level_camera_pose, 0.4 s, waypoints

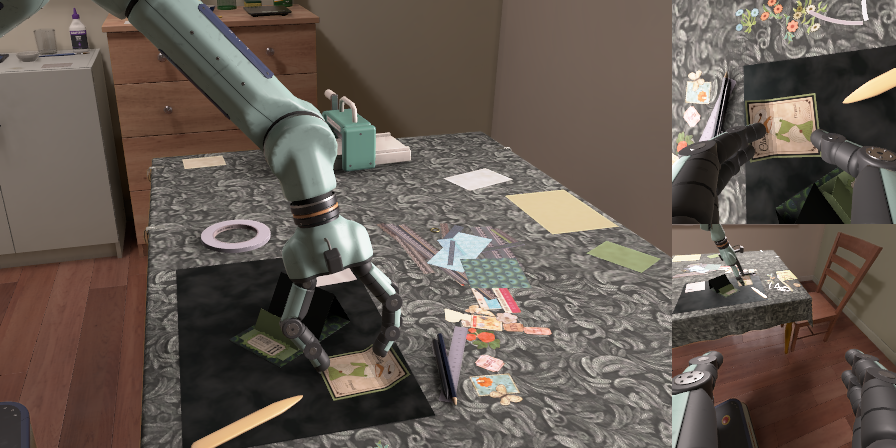R -670 311 541, 76 65 -9, -12 1 -99, 152, tips 0 -92 177, 15 90 178, -15 90 178. L 17 516 746, 24 95 -18, -95 19 -25, 65, tips 0 46 176, 15 -32 176, -15 -51 179. Camera 549, 0 41 91, 100 1 0
R333578385576565491488501401152t500500500i500500500m500500500 L504629437524595482405519475065t500500500i500500500m500500500

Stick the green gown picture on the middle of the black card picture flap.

L505630437528594483406524475049t500482497m500520497
